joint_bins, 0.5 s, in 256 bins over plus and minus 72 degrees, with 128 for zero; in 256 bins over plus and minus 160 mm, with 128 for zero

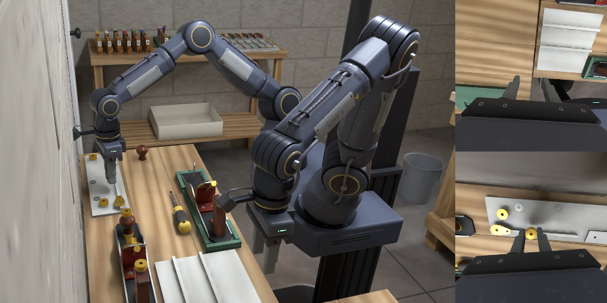R joints -7 53 0 69 -20 62 7, 593 -141 914, 0 4 -100, 18 -98 -4, 24. L joints -31 7 -61 106 -13 62 -23, 351 404 1030, 0 0 -100, 0 -100 0, 47. Torso joints 527. Base. Camera 651 1018 1612, -29 -83 -47, -95 30 6

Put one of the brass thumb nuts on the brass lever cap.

147 112 153 156 127 116 60 0 128 128 128 128 128 128 128 109 128 128 128 128
